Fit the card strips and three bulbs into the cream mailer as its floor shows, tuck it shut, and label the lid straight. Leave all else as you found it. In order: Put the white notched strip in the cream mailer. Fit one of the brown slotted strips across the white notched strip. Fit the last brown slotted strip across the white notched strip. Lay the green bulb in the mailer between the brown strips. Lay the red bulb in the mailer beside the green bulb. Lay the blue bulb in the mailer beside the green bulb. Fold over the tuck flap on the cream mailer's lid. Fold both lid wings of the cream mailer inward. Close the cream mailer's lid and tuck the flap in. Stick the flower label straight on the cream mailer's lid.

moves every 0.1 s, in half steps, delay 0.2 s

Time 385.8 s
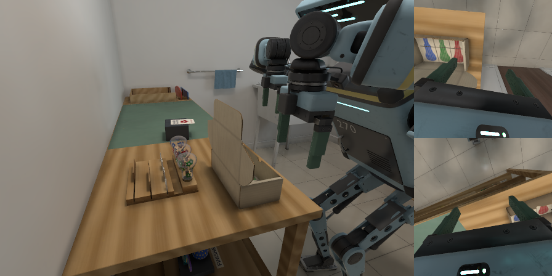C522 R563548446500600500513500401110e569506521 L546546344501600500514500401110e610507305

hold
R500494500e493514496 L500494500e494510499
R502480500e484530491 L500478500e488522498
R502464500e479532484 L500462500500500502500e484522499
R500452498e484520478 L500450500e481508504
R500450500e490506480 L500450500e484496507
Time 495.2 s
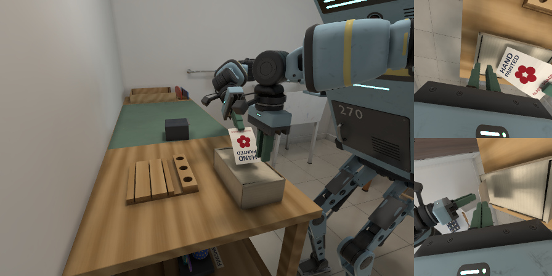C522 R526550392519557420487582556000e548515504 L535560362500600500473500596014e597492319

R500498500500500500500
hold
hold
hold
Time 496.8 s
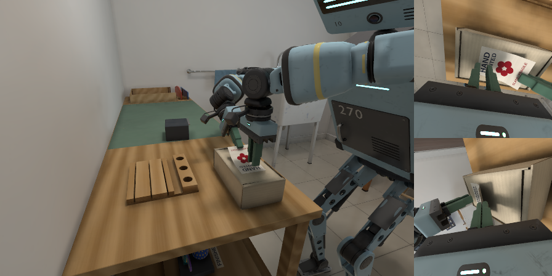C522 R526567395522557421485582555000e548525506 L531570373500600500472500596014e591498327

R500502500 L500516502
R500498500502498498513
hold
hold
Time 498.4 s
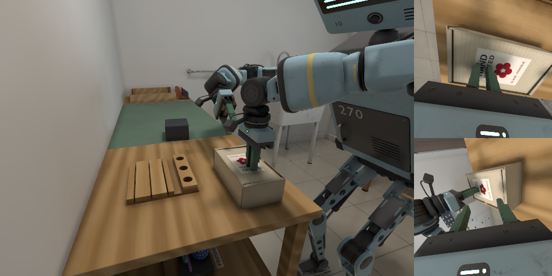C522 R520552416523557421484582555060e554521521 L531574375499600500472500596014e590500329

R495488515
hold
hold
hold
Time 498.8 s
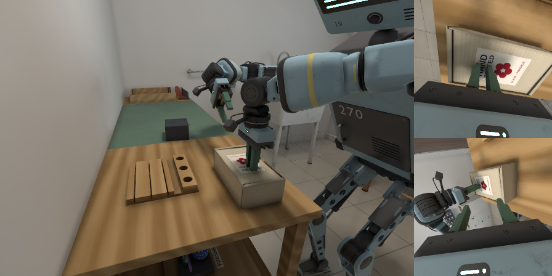C522 R518547422523557421484582555060e556520523 L531574375499600500472500596014e590500329

L498490510500500498514
L494476521
L485474546
L481488564
L484504558
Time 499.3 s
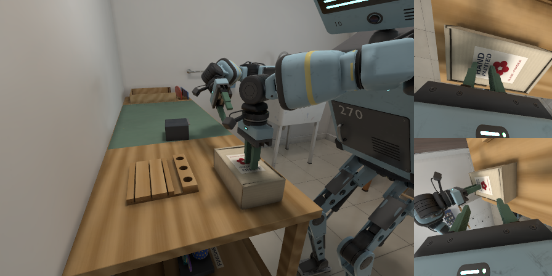C522 R518547422523557421484582555060e555520523 L530571378500600500472500596028e588499333

L489514536
L495522515
L499524504
L500516500
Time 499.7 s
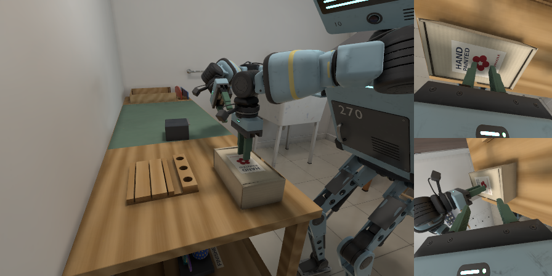C522 R518547422523557421484582555060e556520523 L527572389500600500472500596028e585502341

hold
hold
hold
L500486498
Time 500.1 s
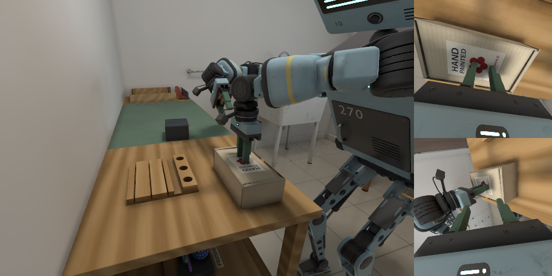C522 R518547422523557421484582555060e556520523 L527574389500600500472500596028e585503341

L504462493500500500540e507472493
R500498500 L516444473500500500540
L532440449500500500532
L542444433
L545446427
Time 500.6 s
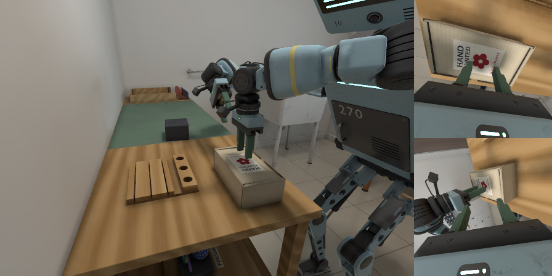C522 R518547422523557421484582555060e556519523 L528567386500600500472500596052e587498338

L545450427
L545450427
L543452429
L540456434e551474449
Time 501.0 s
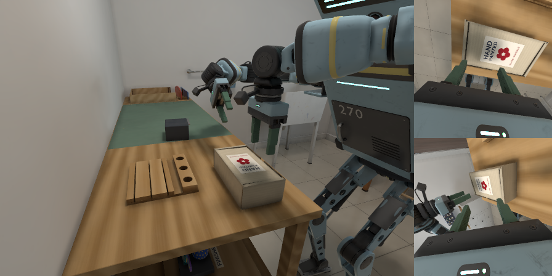C522 R518547422523557421484582555060e556519523 L539554369500600500472500596070e599488319

L530466451
L521478467
L509490484
hold
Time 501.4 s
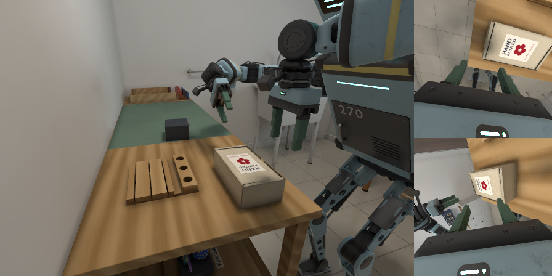C522 R518547422523557421484582555060e556519523 L546546358500600500472500596070e607484311

hold
hold
hold
hold
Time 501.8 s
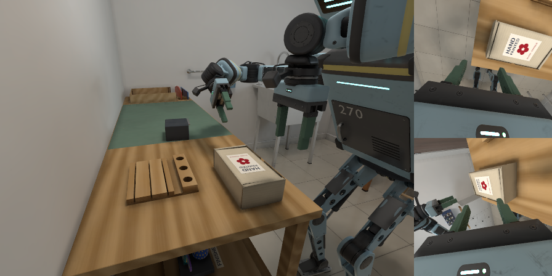C522 R518547422523557421484582555060e556519523 L547545356500600500472500596070e609484309

hold
hold
hold
hold
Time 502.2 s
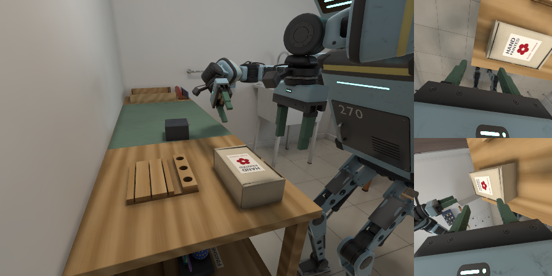C522 R518547422523557421484582555060e556519523 L547545356500600500472500596070e608484309

hold
hold
hold
hold
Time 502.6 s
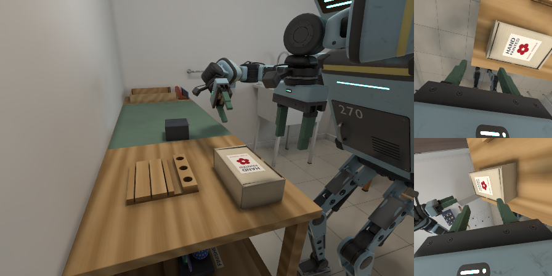C522 R518547422523557421484582555060e556519523 L547545356500600500472500596070e608484309

done
